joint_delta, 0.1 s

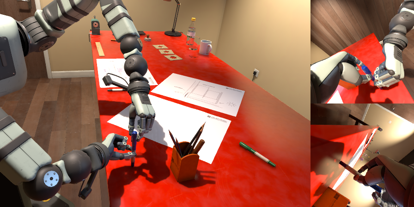R joints 99 -7 4 59 -69 -8 -125, 560 111 67, 58 71 -40, -77 64 3, 2, tips 14 28 105, 13 49 105, 6 37 56, -9 35 49. L joints 135 22 12 102 -16 -5 -27, 566 116 127, -1 -35 -94, -90 42 -14, 13, tips 13 -21 105, 13 -58 105, 5 -37 62, -8 -34 55. Torso joints 784. Camera 845 -316 525, -40 77 -50, 87 50 7

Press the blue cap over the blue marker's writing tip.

R500500500500500500500498t501506498i501495498m500500500r500500499 L527445487512524517447501t500500500i500500500m500500500r500500500
